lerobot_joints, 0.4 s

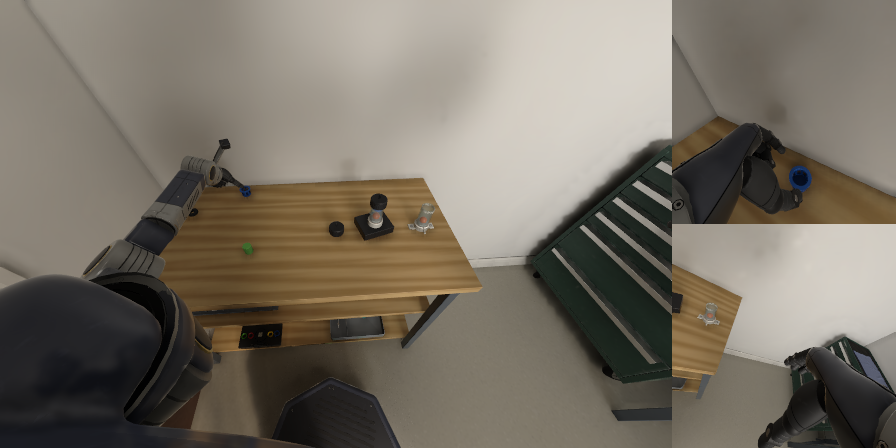R joints 80 91 -46 96 85 -98 14, 437 -400 346, 0 0 -100, 100 0 0, 96, tips 15 -12 123, 21 106 124, 4 106 125, -13 107 122, -28 104 102. L joints 65 66 -68 51 42 -45 69, 626 607 79, 50 -18 -84, -34 -94 0, 37, tips 15 -11 125, 15 -82 126, 7 -43 74, -10 -40 66, -21 -39 59. Torso joints 560. Base. Head 19 48. Camera 107 26 599, 63 22 -75, 33 -95 0
{"right_j1.pos": 79.6, "right_j2.pos": 90.7, "right_j3.pos": -46.4, "right_j4.pos": 96.1, "right_j5.pos": 85.2, "right_j6.pos": -97.6, "right_j7.pos": 14.3, "right_grip.pos": 100, "right_thumb_x.pos": 15.0, "right_thumb_y.pos": -12.0, "right_thumb_z.pos": 123.1, "right_index_x.pos": 21.1, "right_index_y.pos": 105.6, "right_index_z.pos": 124.2, "right_middle_x.pos": 4.0, "right_middle_y.pos": 106.3, "right_middle_z.pos": 125.3, "right_ring_x.pos": -12.5, "right_ring_y.pos": 106.7, "right_ring_z.pos": 121.6, "right_little_x.pos": -28.1, "right_little_y.pos": 104.4, "right_little_z.pos": 102.2, "left_j1.pos": 64.9, "left_j2.pos": 66.4, "left_j3.pos": -68.4, "left_j4.pos": 51.2, "left_j5.pos": 41.7, "left_j6.pos": -45.2, "left_j7.pos": 69.5, "left_grip.pos": 39, "left_thumb_x.pos": 14.9, "left_thumb_y.pos": -10.8, "left_thumb_z.pos": 124.6, "left_index_x.pos": 15.1, "left_index_y.pos": -82.3, "left_index_z.pos": 125.6, "left_middle_x.pos": 6.5, "left_middle_y.pos": -43.4, "left_middle_z.pos": 73.8, "left_ring_x.pos": -9.9, "left_ring_y.pos": -40.3, "left_ring_z.pos": 65.8, "left_little_x.pos": -21.5, "left_little_y.pos": -39.1, "left_little_z.pos": 59.2, "t1.pos": 559.8, "forward.pos": 0.0, "left.pos": 0.0, "turn_left.pos": 0.0, "pan.pos": 19.1, "tilt.pos": 48.0}

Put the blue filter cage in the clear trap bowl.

{"right_j1.pos": 79.6, "right_j2.pos": 90.7, "right_j3.pos": -46.4, "right_j4.pos": 96.1, "right_j5.pos": 85.2, "right_j6.pos": -97.6, "right_j7.pos": 14.3, "right_grip.pos": 100, "right_thumb_x.pos": 14.9, "right_thumb_y.pos": -12.0, "right_thumb_z.pos": 123.1, "right_index_x.pos": 21.1, "right_index_y.pos": 105.6, "right_index_z.pos": 124.3, "right_middle_x.pos": 3.9, "right_middle_y.pos": 106.3, "right_middle_z.pos": 125.3, "right_ring_x.pos": -12.6, "right_ring_y.pos": 106.7, "right_ring_z.pos": 121.6, "right_little_x.pos": -28.1, "right_little_y.pos": 104.3, "right_little_z.pos": 102.2, "left_j1.pos": 60.6, "left_j2.pos": 64.3, "left_j3.pos": -67.9, "left_j4.pos": 44.9, "left_j5.pos": 40.3, "left_j6.pos": -40.1, "left_j7.pos": 69.7, "left_grip.pos": 38, "left_thumb_x.pos": 15.6, "left_thumb_y.pos": -11.1, "left_thumb_z.pos": 124.5, "left_index_x.pos": 15.1, "left_index_y.pos": -82.5, "left_index_z.pos": 125.6, "left_middle_x.pos": 6.5, "left_middle_y.pos": -43.4, "left_middle_z.pos": 73.9, "left_ring_x.pos": -10.0, "left_ring_y.pos": -40.4, "left_ring_z.pos": 65.2, "left_little_x.pos": -21.1, "left_little_y.pos": -38.9, "left_little_z.pos": 58.6, "t1.pos": 559.8, "forward.pos": -0.1, "left.pos": 0.1, "turn_left.pos": 0.0, "pan.pos": 19.0, "tilt.pos": 48.0}
